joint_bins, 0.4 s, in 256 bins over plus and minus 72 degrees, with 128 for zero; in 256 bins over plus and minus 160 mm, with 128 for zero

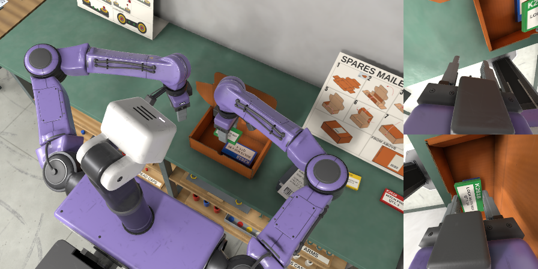R joints 100 17 82 93 -49 -103 17, 469 10 122, 0 -1 -100, 100 -1 0, 51. L joints 119 50 68 117 -42 -102 60, 435 175 164, 1 4 -100, -57 -82 -3, 50. Torso joints 676. Base. Camera -56 -247 1131, 41 28 -87, 52 -85 -3

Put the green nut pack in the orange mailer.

115 119 123 118 113 139 123 131 128 128 128 128 128 128 128 137 127 128 128 128
